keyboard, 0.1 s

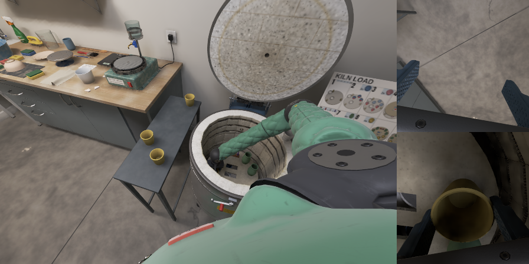R 120 1044 504, 0 100 0, -100 0 -8, 70. L -864 215 38, 0 100 0, -87 0 -50, 110. Base. Head -30 50. Camera 1267, 0 77 64, 100 0 0

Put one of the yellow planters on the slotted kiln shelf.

R> f3 x6
